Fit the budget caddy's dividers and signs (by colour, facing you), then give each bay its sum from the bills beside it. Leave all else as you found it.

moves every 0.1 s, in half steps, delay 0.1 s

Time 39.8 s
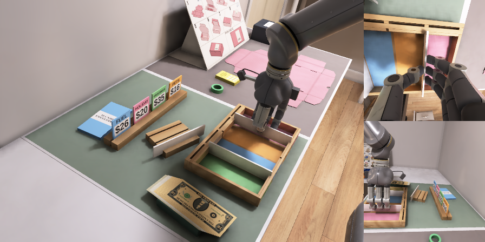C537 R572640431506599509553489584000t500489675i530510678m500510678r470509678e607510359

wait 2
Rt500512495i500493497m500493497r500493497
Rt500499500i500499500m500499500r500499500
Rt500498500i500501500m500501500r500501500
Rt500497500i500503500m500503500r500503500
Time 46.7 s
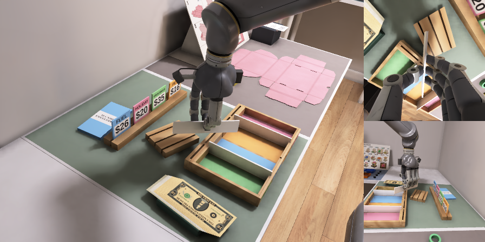C537 R532627415501600505491496600000t500488675i530510678m500509678r470509678e599511358

R555502498501534498500
R554504500503534499500
R554504500503534499500
R549504500503534499500
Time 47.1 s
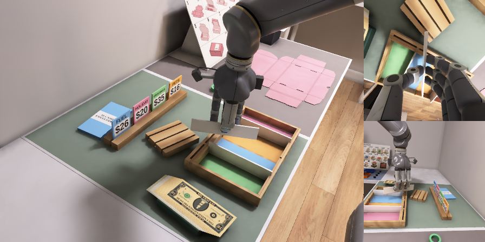C537 R544628415502600505518494598000t500488675i530510678m500509678r470509678e604509353

R545504500503534499500
R541504498503532499500
R540506500502532501500
R540508500502530501500
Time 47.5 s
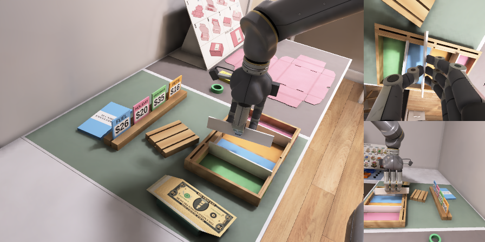C537 R554629415504600507542493590000t500488675i530510678m500509678r470509678e608507349

R543512499503524499500
R538516499501514498500
R522512500501506498500
hold
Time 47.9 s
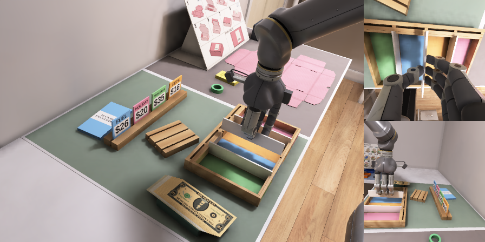C537 R561632414505600507554491584000t500488675i530510678m500509678r470509678e609506347

R500500500500500500500
hold
hold
R500504500503498499500
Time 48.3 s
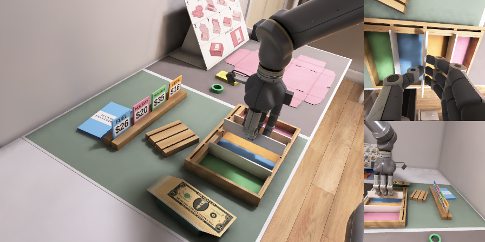C537 R561632415505600507554491584000t500488675i530510678m500509678r470509678e609506347

R500510500
R500514500
R500516500
R501522498
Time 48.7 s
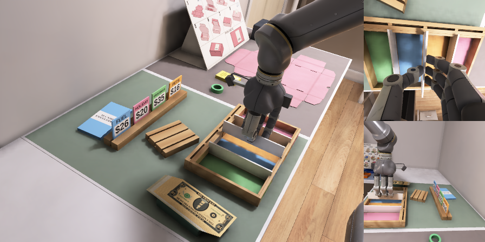C537 R561635415505600508553490584000t500488675i530510678m500509678r470509678e609507348

R501526498
R500522500
R500516500502500501500
R500510500
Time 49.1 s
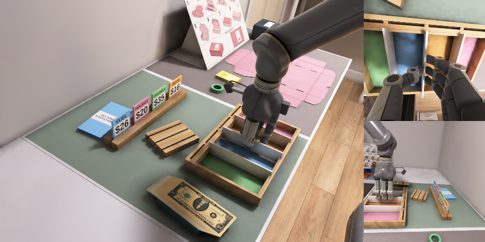C537 R561640414505599509553490584000t500488675i530510678m500509678r470509678e607508351

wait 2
Rt500512495i500493497m500494497r500493497
Rt500499500i500499500m500499500r500499500
Rt500498500i500501500m500501500r500501500
Rt500497500i500503500m500503500r500503500
Rt500497500i500504500m500504500r500504500
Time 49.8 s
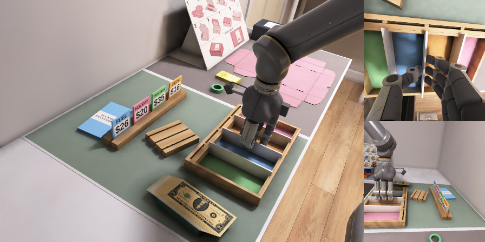C537 R561640415505599509553490584002t500485675i530511678m500511678r470510678e607508351

Rt500494500i500507500m500508500r500508500
hold
hold
Rm500502500
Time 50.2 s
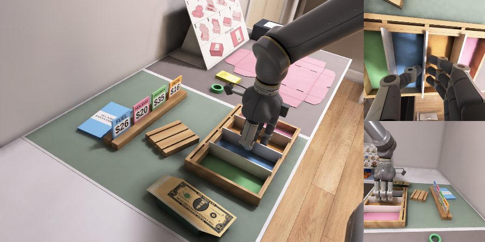C537 R561641414505599509553490584015t500480676i530517678m500518678r470518678e607508351

Ri500501500
hold
hold
R500498500
hold
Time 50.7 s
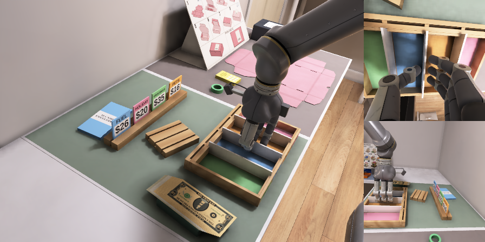C537 R561640414505599509553490584016t500480676i530518678m500518678r470518678e607508351

R497486501500494500500
R495466502500482500500
R487448503500474500500
R474442507498468499500
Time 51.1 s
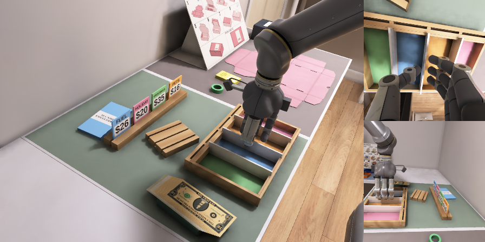C537 R560634415504599510543490590016t500480676i530518678m500518678r470518678e609507347

R463448513498464499500
R455460516500464500500
R448472515500464500500
R446480516500464500500
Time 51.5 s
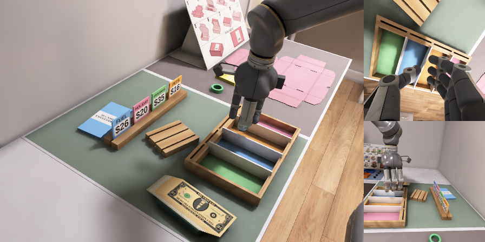C537 R550624418501599510516490598016t500480676i530518678m500518678r470518678e608507348

R442486518500464500500e484510532
R438488518500464500500
R431494522500464500500
R423498520500462500500
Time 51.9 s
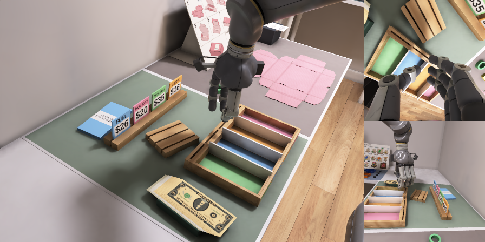C537 R536621422499600510488490599016t500480676i530518678m500518678r470518678e603510356

R420500523500464500500
R421500526499464502500
R419502525499464502500
R420502523500464500500
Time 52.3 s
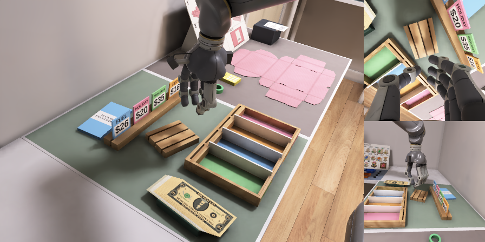C537 R518622427497600508460491591016t500480676i530518678m500518678r470518678e594516367

R422502522502464501500
R425502521501464503500
R432500520499464502500
R438502521500464500500
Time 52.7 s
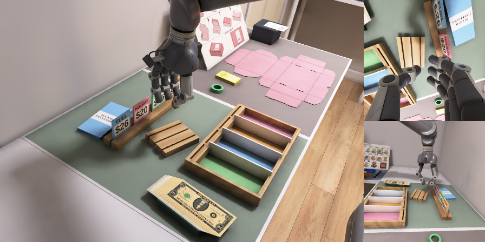C537 R501622432495600506436492577016t500480676i530518678m500518678r470518678e584525376

R442504518502464501500
R446504516501466503500
R448508515499472502500
R449514517500482500500
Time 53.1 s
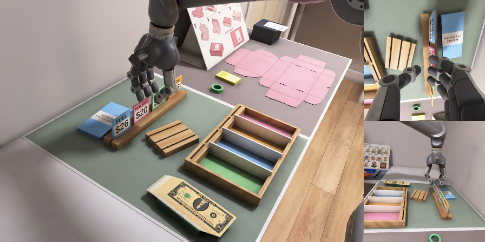C537 R489623436493600505419492558016t500480676i530518678m500518678r470518678e576534382

R459514511502492501500
R482508505
hold
hold
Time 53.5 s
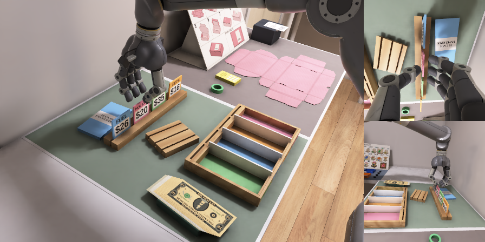C537 R484625437493600505417491555016t500480676i530518678m500518678r470518678e572538384

hold
R498512499500498500500
R496526498e501510512
R498532499500498500500
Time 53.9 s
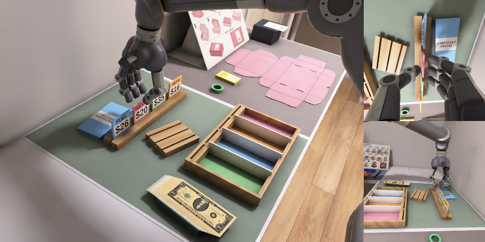C537 R483628437493600505416491554016t500480676i530518678m500518678r470518678e572539385

R500526500
R500512500
R500504500
hold
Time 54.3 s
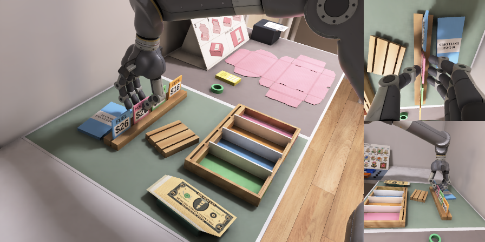C537 R483632437493600505416491554016t500480676i530518678m500518678r470518678e571540386

hold
Rt500504500i500495500m500496500r500495500
hold
Rt500504500m500496500r500495500
Rt500504500i500495500m500495500r500494500
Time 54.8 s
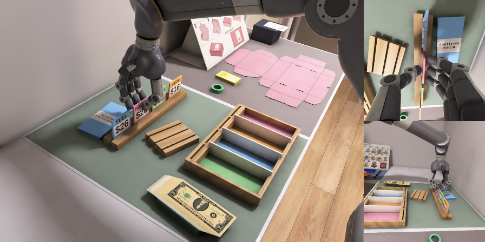C537 R483632437493600505416491554009t500483676i530514678m500515678r470514678e572540386

Rt500504500i500495500r500495500
Rt500504500i500495500m500495500r500494500
Rt500504500i500495500m500495500r500495500
Rt500499500i500499500m500495500r500499500
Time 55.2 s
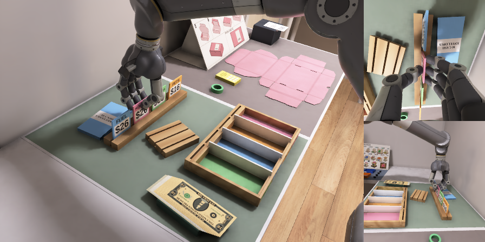C537 R483631437493600505416491554002t500485676i530510678m500510678r470510679e572540386

Rt500505498i500497499m500499499r500497498
Rt500515493i500493496m500495497r500492496
Rt500524488i500488494m500491495r500488494
Rt500525487i500487494m500489495r500487494
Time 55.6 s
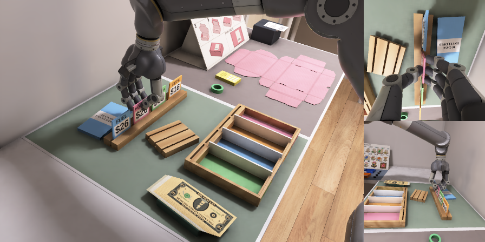C537 R483632437493600505416491554000t500487675i530509678m500509677r470509678e572540386

R500488500m500489495r500486494
R500468500t500523488
R504444502
R508424502
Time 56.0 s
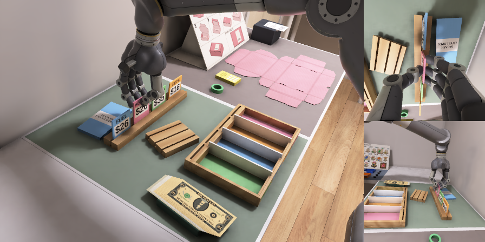C537 R483625438492600505416491554000t500487675i530509678m500509677r470508678e572538384

R522418504
R540418509
R562432515500500500500
R581454517
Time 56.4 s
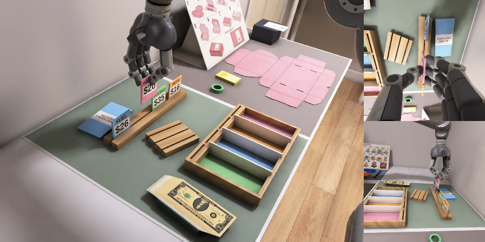C537 R492608439492600506416490553000t500487675i530509678m500509677r470508678e579530381

R590480520
R594500522500500500500
R594514522
R595520520
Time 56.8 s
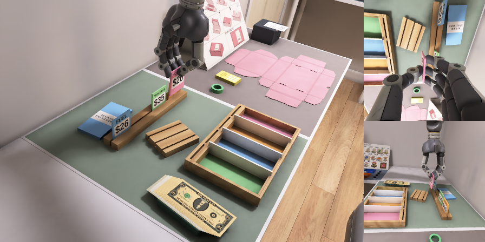C537 R513606444491599506416489553000t500487675i530509678m500509677r470508678e593521377

R595522520
R594522522
R594524522500500500500
R592526521e545486491
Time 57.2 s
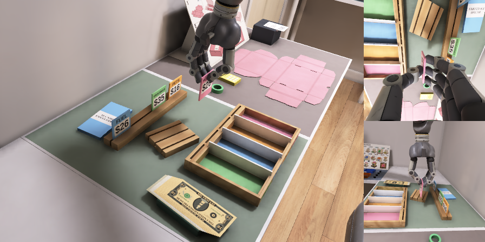C537 R534612449491599506416489553000t500487675i530509678m500509677r470508678e603517373

R591530518
R589534519
R573538516
R550538511
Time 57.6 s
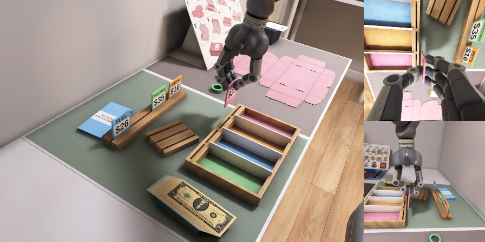C537 R553619453491599506416489553000t500487675i530509678m500509677r470508678e611515373

R526530506500502500500
R510514503
hold
hold
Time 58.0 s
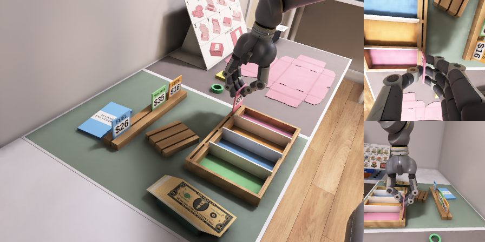C537 R556623454491599506416489554000t500487675i530509678m500509677r470508678e612515373

hold
R499504497502498501500
R501508498504498502500
R501512498504498502500
R500516500
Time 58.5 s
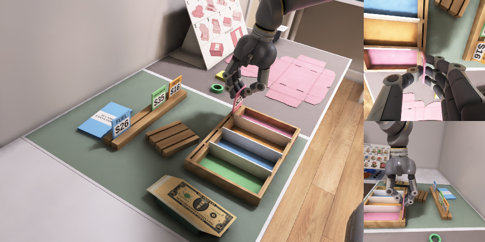C537 R556625453490599508416487553000t500487675i530509678m500509677r470508678e612515373

R500522500
R500524500
R500516500
hold
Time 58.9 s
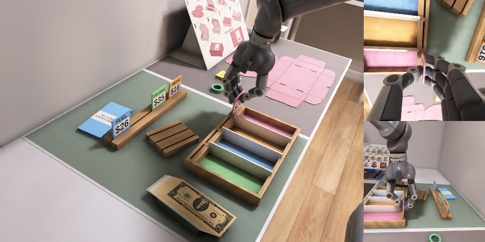C537 R556629453490599508416487552000t500487675i530509678m500509677r470508678e612516374

hold
Rt500512495i500493497m500495498r500493497
Rt500499500i500499500m500499500r500499500
Rt500498500i500501500m500502500r500501500
Rt500497500i500503500m500503500r500503500
Rt500497500i500504500m500504500r500504500
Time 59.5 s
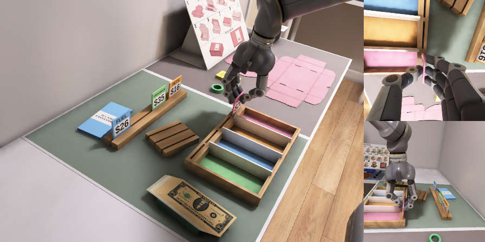C537 R556629453490599508416487552003t500485675i530510678m500511677r470510678e612516374

Rt500494500i500508500m500507500r500509500
hold
R500498500t500497500
Rm500503501
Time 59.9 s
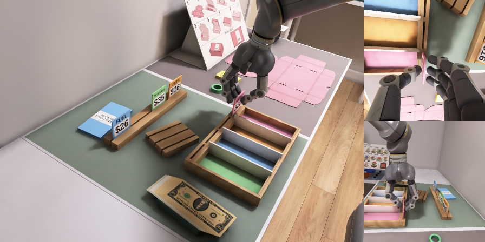C537 R556629453490599508416487552014t500480675i530517678m500517677r470518678e612516374

hold
hold
hold
hold
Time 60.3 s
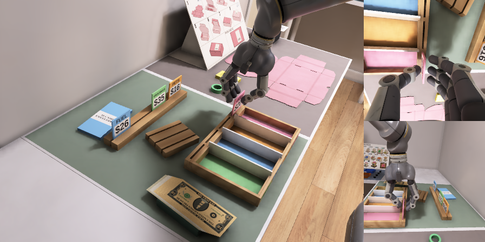C537 R556629453490599508416487552016t500480676i530518678m500518678r470519678e612516374

hold
R498486499
R497464501
R483450507
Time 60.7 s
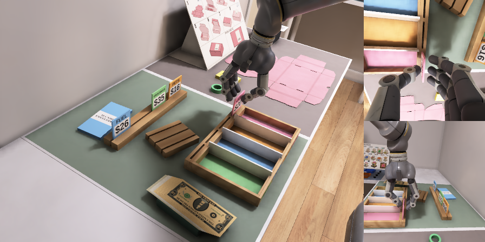C537 R556626453490599508416487552016t500480676i530518678m500518678r470519678e612515373

R456448516498502499500
R431460526
R417478533498500499500
R413492537498500499500
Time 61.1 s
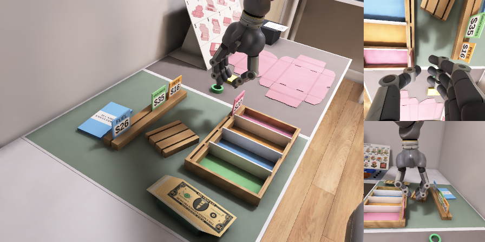C537 R543617459490599507416488553016t500480676i530518678m500518678r470519678e606519379

R410502538
R411508536501500498500
R412510535501500498500e443560552
R412514535500500500500e440568549
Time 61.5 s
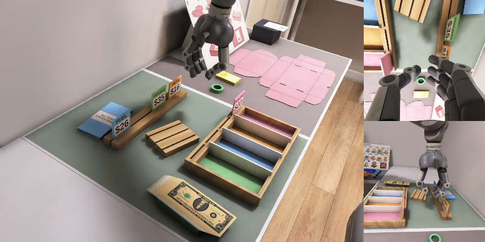C537 R523618467492600506416490553016t500480676i530518678m500518678r470519678e593531391

R416522535500500500500
R429528527500500500500
R451532518
R476524513
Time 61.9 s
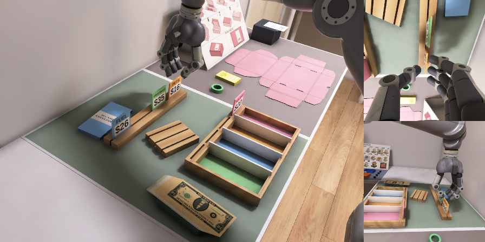C537 R507624473493600504416492554016t500480676i530518678m500518678r470519678e580547398

hold
R499500502
hold
hold
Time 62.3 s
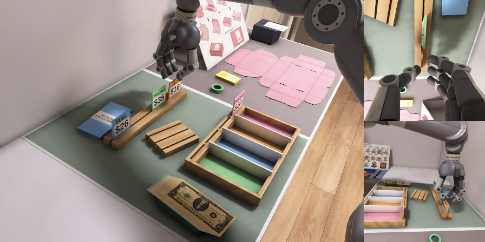C537 R506625474492600505416491553016t500480676i530518678m500518678r470519678e579548398

R504512497
R506524496
R504530497
R501526498
